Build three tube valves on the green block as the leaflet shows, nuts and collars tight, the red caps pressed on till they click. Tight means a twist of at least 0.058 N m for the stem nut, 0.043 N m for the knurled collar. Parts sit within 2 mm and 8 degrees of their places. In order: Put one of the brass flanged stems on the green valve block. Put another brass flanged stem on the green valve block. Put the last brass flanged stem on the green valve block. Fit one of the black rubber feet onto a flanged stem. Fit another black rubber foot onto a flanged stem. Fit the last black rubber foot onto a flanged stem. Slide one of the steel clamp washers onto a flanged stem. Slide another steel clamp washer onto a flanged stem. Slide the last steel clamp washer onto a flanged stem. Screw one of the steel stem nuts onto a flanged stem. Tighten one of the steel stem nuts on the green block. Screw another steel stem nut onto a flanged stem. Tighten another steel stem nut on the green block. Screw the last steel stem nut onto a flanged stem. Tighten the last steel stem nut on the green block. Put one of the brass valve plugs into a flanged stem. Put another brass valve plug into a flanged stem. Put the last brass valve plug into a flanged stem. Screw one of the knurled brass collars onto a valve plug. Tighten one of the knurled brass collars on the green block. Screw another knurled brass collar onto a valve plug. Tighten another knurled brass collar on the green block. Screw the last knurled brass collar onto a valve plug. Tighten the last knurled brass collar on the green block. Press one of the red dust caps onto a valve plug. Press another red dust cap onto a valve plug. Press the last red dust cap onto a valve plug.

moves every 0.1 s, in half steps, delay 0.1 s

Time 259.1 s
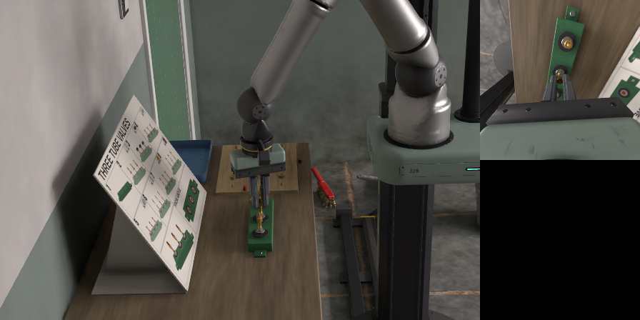C525 R496708640500600502401500487011e550579655

R500504500500614500500
R500504500500614500500
R500504500500614500500e517518459
R500504500500614500500
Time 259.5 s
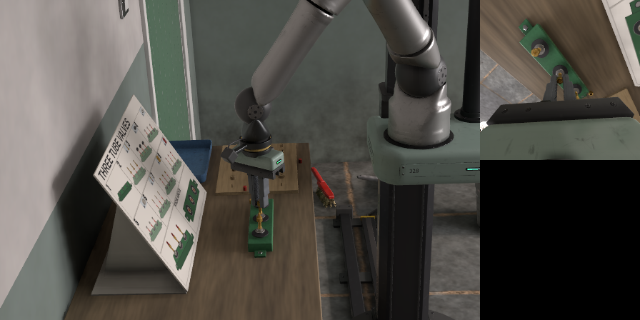C525 R496708640501600501426500567011e553581648

R500504500500614500500
R500504500500614500500
R500504500500614500500
R500504500500616500500
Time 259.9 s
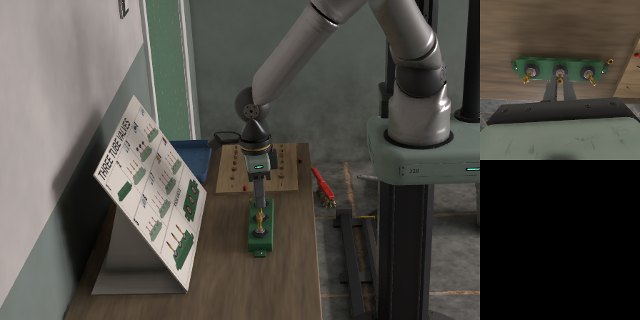C525 R496708640502600499503501600011e558585640

R500504500500616500500
R500504500500614500500e520528457
R500504500500614500500
R500504500500614500500
